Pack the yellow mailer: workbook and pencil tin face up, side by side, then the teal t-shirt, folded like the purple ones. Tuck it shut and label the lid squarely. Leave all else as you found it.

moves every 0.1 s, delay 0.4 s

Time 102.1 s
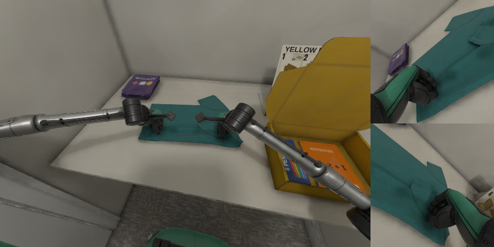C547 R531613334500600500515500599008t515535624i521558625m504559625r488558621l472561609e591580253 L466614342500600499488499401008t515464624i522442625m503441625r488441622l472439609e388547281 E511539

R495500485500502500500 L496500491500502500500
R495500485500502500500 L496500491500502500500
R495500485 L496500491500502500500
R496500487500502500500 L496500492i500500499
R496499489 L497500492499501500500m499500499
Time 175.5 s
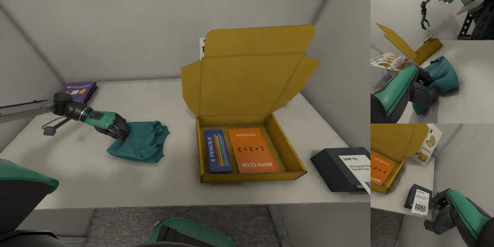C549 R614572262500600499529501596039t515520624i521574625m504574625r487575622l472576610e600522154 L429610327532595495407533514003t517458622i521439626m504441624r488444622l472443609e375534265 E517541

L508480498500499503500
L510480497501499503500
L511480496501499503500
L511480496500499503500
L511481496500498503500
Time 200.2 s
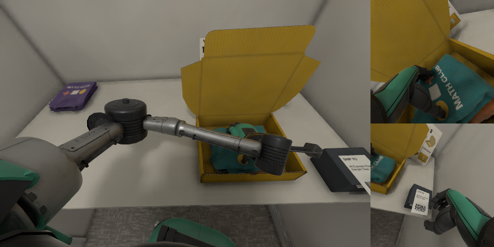C549 R614572262500600499529501596039t515520624i521574625m504574625r487575622l472576610e600522155 L543607312501599512494512401096t515511623i521399626m504400625r487399622l472399604e459564305 E517541

L500500503
L500500502t500500499
Lt500498501l501500500
Lt501495502l500501501
Lt501493502
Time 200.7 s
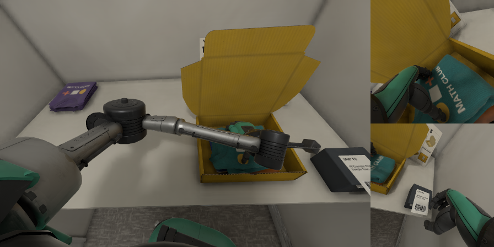C549 R614572262500600499529501596039t515520624i521574625m504574625r487575622l472576610e600522155 L543607313501599511495511401096t515516621i521394624m504395625r487393622l472396602e459564305 E517541

Lt501493502l499500500
Lt500495501l500499500
Lt500496501
hold
hold
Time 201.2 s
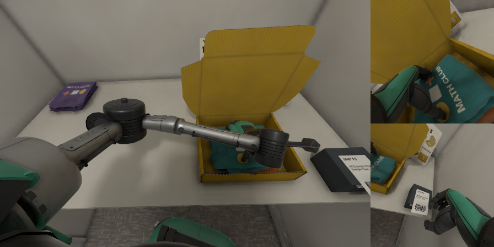C549 R614572262500600499529501596039t515520624i521574625m504574625r487575622l472576610e600522155 L543607313501599511495511401096t516510623i521394624m504394625r487393622l472397603e459564305 E517541

Lt500499500
Lt500500499
hold
hold
hold
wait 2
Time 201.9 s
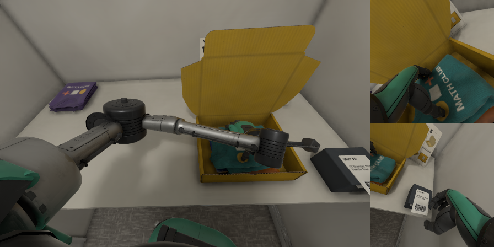C549 R614572262500600499529501596039t515520624i521574625m504574625r487575622l472576610e600522155 L543607313501599511495511401096t515508623i521394624m504394625r487393622l472395602e459564305 E517541

Lt501500501
hold
hold
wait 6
Lt499500500
hold
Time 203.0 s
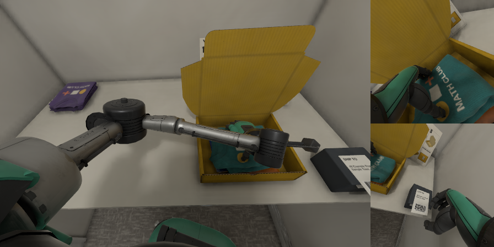C549 R614572262500600499529501596039t515520624i521574625m504574625r487575622l472576610e600522155 L543607313501599511495511401096t516508623i521394624m504394625r487393622l472395602e459564305 E517541

hold
hold
hold
hold
hold
hold
Lt501500500
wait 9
Lt499500500
hold
hold
hold
hold
hold
hold
hold
hold
Lt501500499
hold
Lt501500500
Lt500499501
hold
hold
hold
Lt500500499
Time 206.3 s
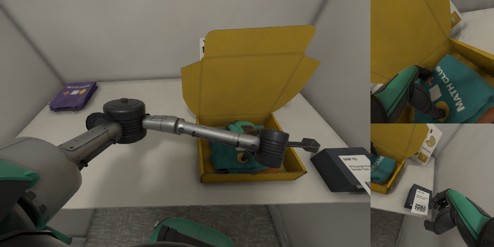C549 R614572262500600499529501596039t515520624i521574625m504574625r487575622l472576610e600522155 L543607313501599511494511401096t516508623i521394624m504394625r487393622l472395602e459564305 E517541

hold
hold
Lt500499501
hold
hold
Lt500499500
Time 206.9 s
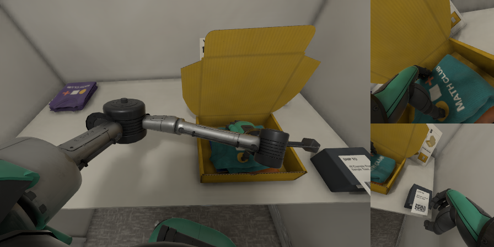C549 R614572262500600499529501596039t515520624i521574625m504574625r487575622l472576610e600522155 L543607313501599511494511401096t516508622i521394624m504394625r487393622l472395602e459564305 E517541

Lt500500499
hold
hold
hold
hold
hold
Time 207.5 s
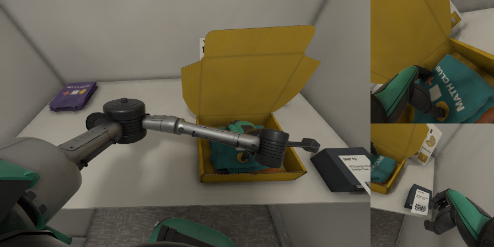C549 R614572262500600499529501596039t515520624i521574625m504574625r487575622l472576610e600522155 L543607313501599511495511401096t516508623i521394624m504394625r487393622l472395602e459564305 E517541

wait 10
Lt501500500
hold
hold
hold
hold
hold
hold
hold
Lt500499500
hold
hold
hold
hold
Lt499500500
L500496500t499499501i500501501m500501500r500501500l500501501
L500490500
L500482500t499497501i500503501m500503500r500503500l500502501
L499474500499501499500t500500501
L495470502497502497500t500497501i500504500m500505500r500504500l500502501
L488471503495504496500i500503500m500505500r500504500e479489508
L481474504494505495500t500493500i500507499m500505500r500509500l501506503
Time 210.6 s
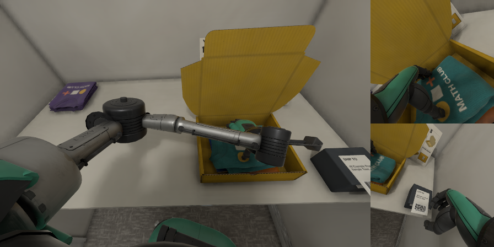C549 R614572262500600499529501596039t515520624i521574625m504574625r487575622l472576610e600522154 L543603313501599511494511401096t515507623i521397625m504395625r487395622l472397603e459562306 E517541

L476476505494505494500t500494500i500504498m500505500r500504500l501506503
L473479505495505494500t500495500i500504498m500509500r500508500
L472481506495505493500t500494500m500505500r500504500l500505503
L472482506495504492500t500494500i500506500m500505500r500509500l500509503
L472483506496503491500t500494500m500505500r500504500
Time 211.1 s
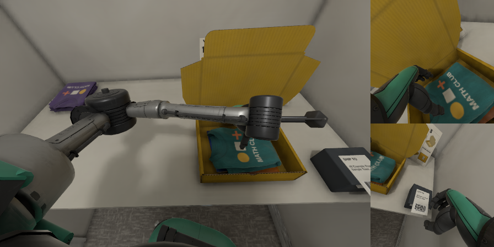C549 R614572262500600499529501596039t515520624i521574625m504574625r487575622l472576610e600522154 L536589315509600503488504401081t515501624i521407626m504402625r487404622l472402606e447558309 E517541

L471484507497502490500t500495500i500506500m500510500r500509500l500505501e454495490
L470485508498502490500t500495500i500506500m500505500r500505500l499500499
L469486508498502490500t500495500i500505500m500505500r500505500l499504499
L469488508498502490500t500495500i500505500m500505500r500505500
L470490508498502490500t500496500i500505500r500505500l500504498
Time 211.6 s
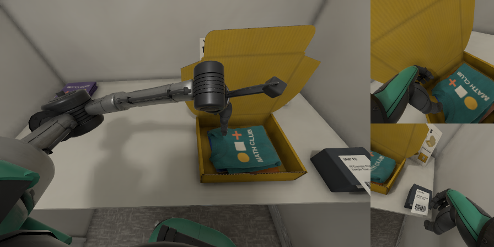C549 R614572262500600499529501596039t515520624i521574625m504574625r487575622l472576610e600522154 L522579318525597495481499402064t515493624i521414625m504413625r487412622l473416611e423557306 E517541

L473492508498502491500t500496500i500505500m500505500r500505500l500500499
L478494507498502493500t500496500i500505500m500505500r500505500l500503500
L484496505498501495500t500496500i500504500m500505500r500504500
L490498503499500497500t500496500
L495499502t500496500i500502500m500501500
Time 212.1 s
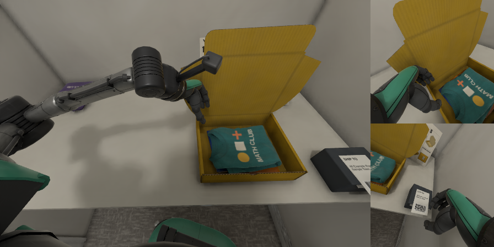C549 R614572262500600499529501596039t515520624i521574625m504574625r487575622l472576610e600522154 L505572322543590490477500403048t515485624i521422625m504422625r487422622l473420609e399553294 E517541

Lt500499500i500501500
Lt500498500i500501500m500501500
Lt499500500i500499500m500501500
Lt499500500m500501500 B496498505
Lt500501500i500499500m500499500 B486494518
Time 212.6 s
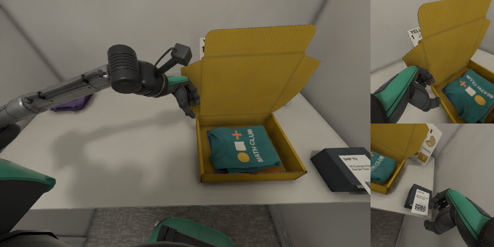C549 R614572262500600499529501596039t515520624i521574625m504574625r487575622l472576610e600522154 L502571323546588489477500403040t515481624i521426625m504425625r487425622l473423610e392550288 E517541

Lm500499500 B474489534
B466485544
B466485544
B474489533
B488495516
hold
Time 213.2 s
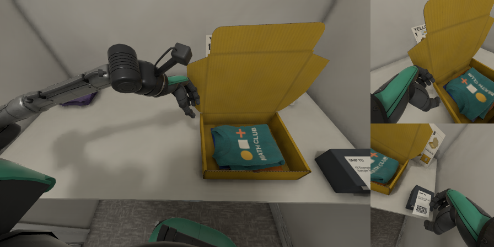C550 R614572262500600499529501596039t515520624i521574625m504574625r487575622l472576610e601521153 L502572323546588488477499403041t515481624i521425625m504425625r487425622l473423610e391550283 E517541

hold
hold
L500497496
hold
hold
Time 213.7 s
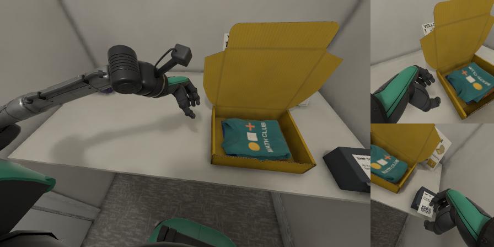C550 R614572262500600499529501596039t515520624i521574625m504574625r487575622l472576610e600521153 L502572323546588488477499403041t515481624i521425625m504425625r487425622l473423610e392550287 E517541

hold
hold
hold
E498500
E482496
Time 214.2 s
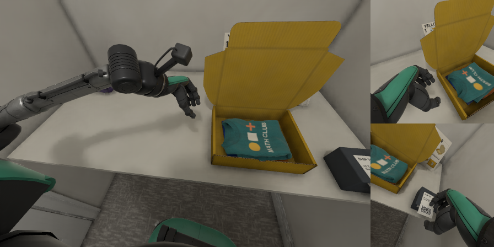C549 R614572262500600499529501596039t515520624i521574625m504574625r487575622l472576610e600522155 L502571323546588489477500403041t515481624i521425625m504425625r487425622l473423610e392550289 E517541

E453488
E424480
E409476
E417478
E445485
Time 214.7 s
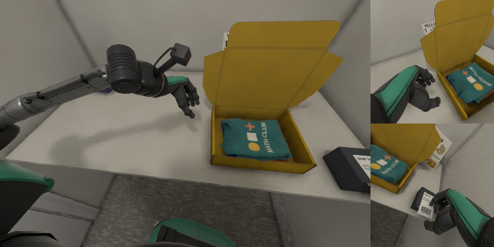C549 R611572269500600499523501597039t515520624i521574625m504574625r487575622l472576610e604522161 L496572323546588492483500401041t515481624i521425625m504425625r487425622l473423610e388550281 E513540

hold
hold
hold
hold
hold
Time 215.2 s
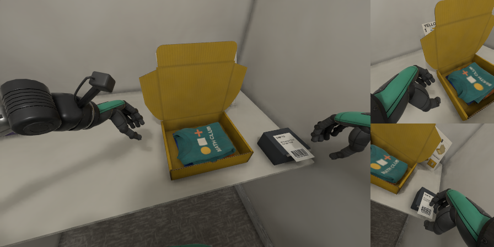C543 R589575305500600499487501599039t515520624i521574625m504574625r487575622l472576610e620524201 L462574315546588508518500402041t515481624i521425625m504425625r487425622l473423610e376552239 E493535

hold
R494494503501500500500
R486487506502499501500t500499500i500501500m500501500r500501500l500501500
R477480510503498501500
R472476514504498501500i500501500m500501500l500502500
R469474516505498501500t500499500
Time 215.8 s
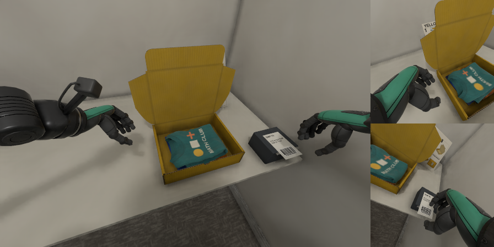C543 R587574307500600500485500599039t515520624i521574625m504574625r487575622l472576610e621524204 L460574314546588509520500402041t515481624i521425625m504425625r487425622l473423610e375553236 E491534

R468474516505498501500t500499500i500501500m500501500r500501500
R468474516505498501500
R468475516505498501500t500499500i500501500m500501500
R467475516505498502500t500499500i500501500
R467476517505498502500t500498500i500501500m500501500r500501500l501501500
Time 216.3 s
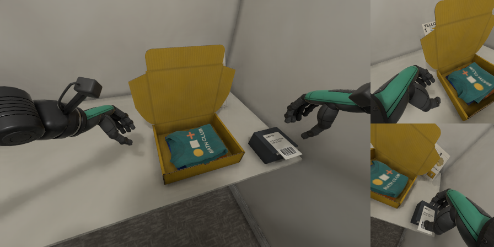C543 R572562315499600507482493598042t515518624i521575625m504575625r487576622l472578610e625526217 L460574314546588509520500402041t515481624i521425625m504425625r487425622l473423610e375553236 E491534

R467477517505498501500t500499500
R468478518505498501500t500499500i500501500m500501500r500501500l500501500
R467478518505498501500
R467478517505498501500t500499500i500501500m500501500r500501500l500501500
R467477516505498501500e480503546
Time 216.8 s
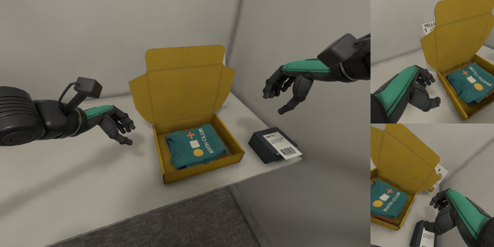C543 R553547325496598517478483596045t515517624i521577625m504577625r487577622l473579610e625531241 L460574314546588509520500402041t515481624i521425625m504425625r487425622l473423610e375553236 E491534

R467477515505498501500t500499500i500501500m500501500r500501500l500501500e478500542
R466476515505498501500
R466477516505499502500t500499500i500501500m500501500r500501500l500501500
R466479517505499502500
R467481518505498501500t500499500i500501500r500501500l500501500
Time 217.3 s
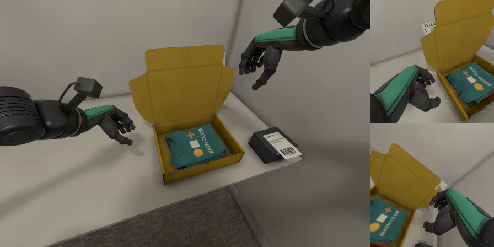C543 R536535334493597525475474593047t515516624i521578625m504578625r487578622l472580610e616535267 L460574314546588509520500402041t515481624i521425625m504425625r487425622l473423610e375553236 E491534

R468485521505498501500t500499500
R471488524505498502500
R473494528504498501500
R475499532503499501500e477497516
R478503533
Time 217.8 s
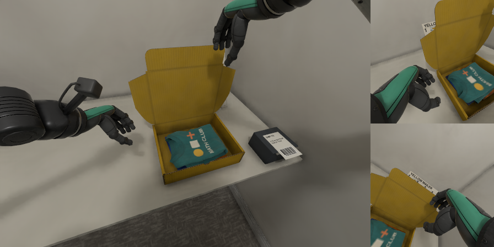C543 R518525345490594533473466590049t515515624i521579625m504579625r487579622l472581610e601534285 L460574314546588509520500402041t515481624i521425625m504425625r487425622l473423610e375553236 E491534

R482506532t500501500i500499500r500499500l500499500
R489513523501500500500m500499500
R495520513
R499520505t501505500i500498500m500498500r500499500
R501516502t500501500i500499500m500499500
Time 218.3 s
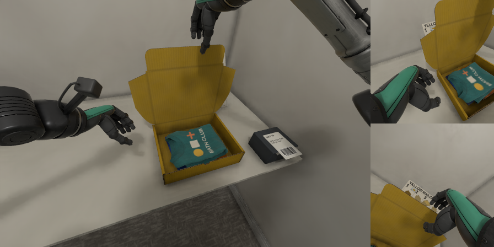C543 R507525360489593535472463589049t515515624i521579625m504579625r487579622l472581610e588533294 L460574314546588509520499402041t515481624i521425625m504425625r487425622l473423610e375553236 E491534

R501510500
hold
hold
hold
Rt500502500i500499500m500499500r500497500l500496500
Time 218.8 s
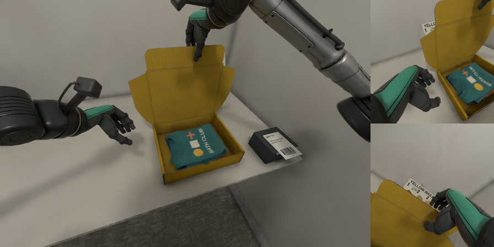C543 R506533364489593536473463589045t515517624i521577625m504577625r487578622l472581610e588537294 L460574314546588509520499402041t515481624i521425625m504425625r487425622l473423610e375553236 E491534

Rt501509499i500495500m500498500
Rt500502500i500499500m500499500l500498500
Rt500509498i500495499m500497499
Rt499500500i500498500m500498500r500497500l500499500
Rt500502500m500499500l500497500
Rt501508499i500495500m500497500
Rt500499500i500499500m501500500
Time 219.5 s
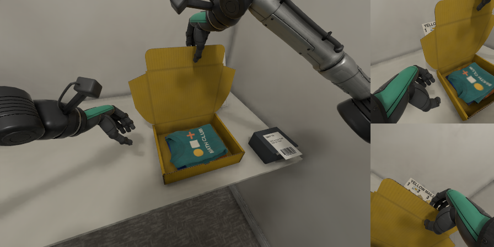C543 R506533364489593536473463589038t515522624i521574625m504576625r487575622l472577610e588537294 L460574314546588509520499402041t515481624i521425625m504425625r487425622l473423610e375553236 E491534

Rt500504499i500496499m500498499r500497500l500496500
Rt499497501i500499500m500498500l500499500
Rt500500501m500499500l500497500
Rt501508499i500495500m500498500r500499500
Rt502518495i499490498m500495499
